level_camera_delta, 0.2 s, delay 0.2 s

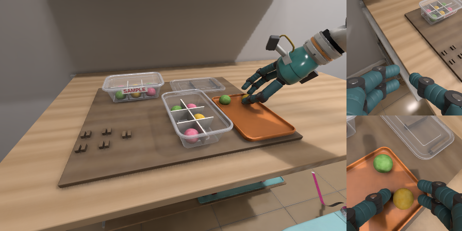R 211 189 363, -45 80 40, 42 -20 88, 37, tips 0 -27 146, 12 26 147, -12 27 147. L -373 61 154, 22 75 62, 94 1 -35, 12, tips 0 15 146, 12 -14 147, -12 -14 147. Base. Head -14 36. Camera 232, 0 59 81, 100 0 0

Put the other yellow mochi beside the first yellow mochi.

R500504500500500500492t500505500i500495500m500495500 L500500500500500500499t500499500i500501500m500501500 B500500500 E500499
